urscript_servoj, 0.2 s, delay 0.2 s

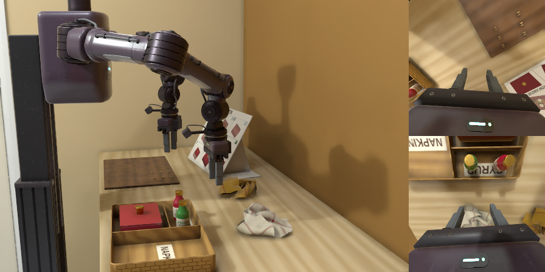R joints 85 41 -107 99 -70 -7 138, 455 -184 161, 0 0 -100, -15 99 0, 60. L joints 90 60 -117 126 -67 -16 122, 332 229 166, 0 0 -100, 51 86 0, 45. Torso joints 849. Base. Camera 283 -1551 573, 10 97 -20, 99 -10 -1
servoj([1.4862, 0.7241, -1.8734, 1.7309, -1.2237, -0.1205, 2.4134]) # right
rq_move(116) # right
servoj([1.5630, 1.0522, -2.0448, 2.1977, -1.1707, -0.2847, 2.1306]) # left
rq_move(152) # left
set_torso([0.849])
set_base([0.000, 0.000, 0.0000])

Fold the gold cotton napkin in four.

servoj([1.4891, 0.7341, -1.8723, 1.7532, -1.2265, -0.1288, 2.4247]) # right
servoj([1.5647, 1.0624, -2.0468, 2.2145, -1.1723, -0.2936, 2.1361]) # left
set_base([0.072, 0.015, 0.0851])
